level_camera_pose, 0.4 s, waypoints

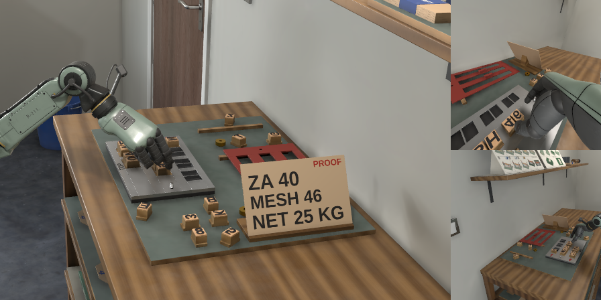R -120 741 1587, 37 86 35, 68 0 -73, 30, tips 20 22 149, 19 90 150, 8 52 89, -13 48 79. Base. Camera 819, 2 41 91, 100 -5 0
R470685647537586535568500427030t500500500i500500500m500500500r500500500 B500500500

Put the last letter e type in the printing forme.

R468686626549587510521500402030
